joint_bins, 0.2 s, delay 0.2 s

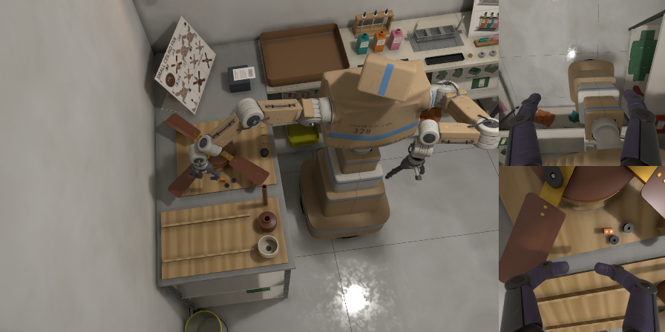R joints -16 124 -58 67 -16 55 20, 161 -764 115, 0 0 -100, 26 97 0, 35, tips 0 -26 130, 0 25 131. L joints 115 10 -88 120 -84 23 -68, 282 94 152, 0 0 -100, 0 -100 0, 126, tips 0 75 146, 0 -74 147. Torso joints 454. Base. Camera 971 -552 1754, -46 -1 -89, 11 99 -7

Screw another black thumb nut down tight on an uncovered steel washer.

127 127 128 127 128 129 128 70 128 128 128 128 128 128 128 127 128 127 128 128 128 255 128 128 128 128 128 128 128 129 151 128
